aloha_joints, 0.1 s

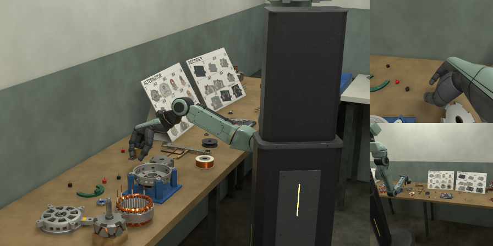R joints -58 2 109 12 -66 25, 295 499 75, -30 36 -88, 75 66 1, 14, tips 20 33 149, 20 80 150, 8 53 90, -13 49 80. Torso joints 725. Base. Camera -1744 479 884, 95 -8 -32, -8 -100 0
[-1.007, 0.028, 1.899, 0.208, -1.158, 0.438, 0.13, 0.020, 0.033, 0.149, 0.020, 0.080, 0.150, 0.008, 0.053, 0.090, -0.013, 0.049, 0.080, 0.725, 0.000, 0.000, 0.000]

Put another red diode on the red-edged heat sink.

[-1.085, 0.094, 1.799, 0.246, -1.116, 0.393, 0.13, 0.020, 0.033, 0.149, 0.020, 0.080, 0.150, 0.008, 0.053, 0.090, -0.013, 0.048, 0.079, 0.725, 0.000, 0.000, 0.000]
